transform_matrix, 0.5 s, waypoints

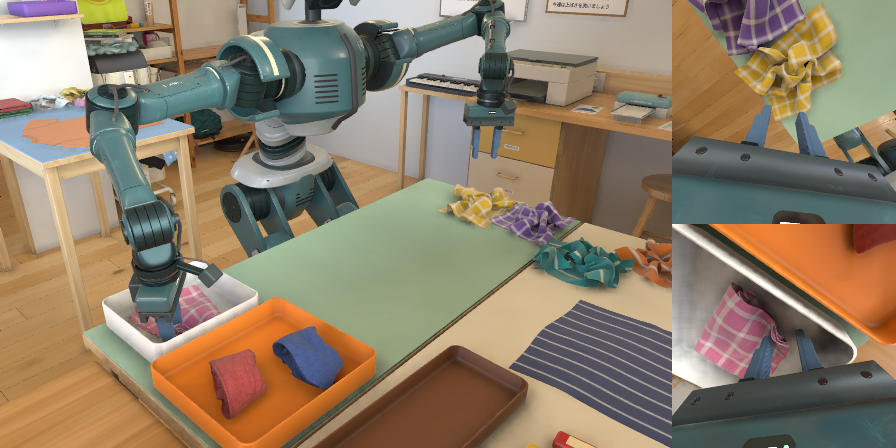R 313 -616 21, -12 11 -99, 69 -71 -17, 32. L 376 236 129, -1 -1 -100, -71 -70 1, 35. Base. Camera 1028 -982 565, -62 66 -42, 73 69 -1
right matrix: 0.715 0.689 -0.120 0.313 0.700 -0.705 0.114 -0.616 -0.006 -0.165 -0.986 0.021; gripper: 0.032
left matrix: 0.699 -0.715 -0.006 0.376 -0.715 -0.699 -0.006 0.236 0.000 0.009 -1.000 0.129; gripper: 0.035
base: 0.000 0.000 0.000

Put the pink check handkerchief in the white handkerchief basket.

right matrix: 0.715 0.694 -0.082 0.317 0.699 -0.711 0.078 -0.620 -0.004 -0.113 -0.994 0.023; gripper: 0.038
left matrix: 0.699 -0.715 -0.006 0.377 -0.715 -0.699 -0.006 0.236 0.000 0.009 -1.000 0.129
